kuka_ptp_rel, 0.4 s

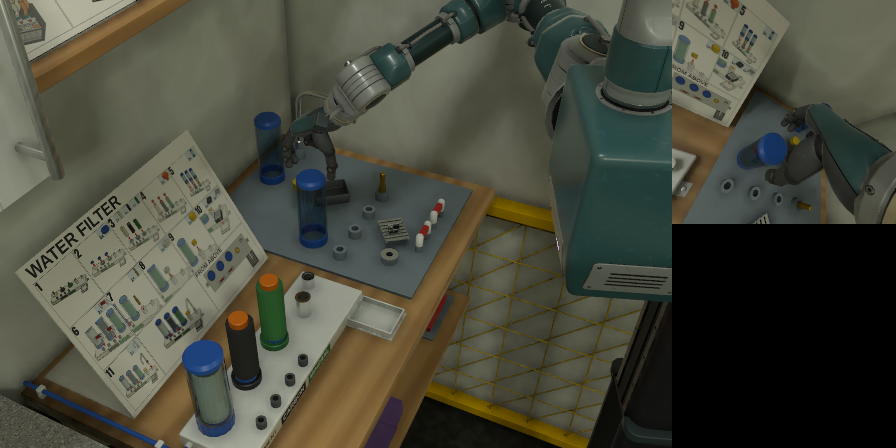R joints 99 83 -122 117 41 -56 80, 476 -380 189, 0 1 -100, 90 -44 0, 74, tips 15 2 124, 24 92 126, 6 91 125, -10 41 66, -21 39 59. Torso joints 853. Base. Camera 282 708 962, 10 -76 -64, -99 -12 -2

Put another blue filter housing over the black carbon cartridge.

PTP_REL {A1 -3.41, A2 -1.80, A3 -0.89, A4 -1.71, A5 -3.66, A6 2.53, A7 3.97}
GRIP(61.6)
SET_thumb({thumb_x -0.5, thumb_y 6.0, thumb_z 0.0})
SET_index({index_x -0.1, index_y -3.8, index_z 0.0})
SET_middle({middle_x -0.1, middle_y -6.2, middle_z 0.0})
